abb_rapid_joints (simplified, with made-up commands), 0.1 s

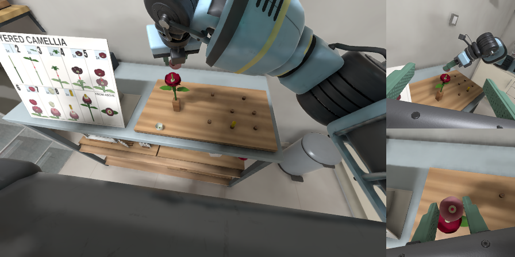R joints 122 -1 -71 85 -126 91 59, 582 114 230, 57 22 -79, 35 -94 0, 39. L joints 33 55 51 127 -60 69 -15, 396 367 367, 64 -77 -7, -76 -64 7, 110. Torso joints 321. Base. Camera 210 9 447, 53 7 -85, 13 -99 0
T_ROB_R: MoveAbsJ [121.6,-0.7,-71.0,85.4,-126.3,90.5,59.1], v10, fine, tool0;
T_ROB_R: g_MoveTo 38.6;
T_ROB_L: MoveAbsJ [32.7,54.7,51.3,126.6,-60.3,69.1,-15.1], v10, fine, tool0;
T_ROB_L: g_MoveTo 110.0;
Set_torso [321.2];
Set_base [0.0,0.0,0.0];

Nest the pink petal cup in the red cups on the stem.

T_ROB_R: MoveAbsJ [121.4,-1.5,-71.4,87.2,-126.6,91.7,61.4], v150, fine, tool0;
T_ROB_R: g_MoveTo 37.3;
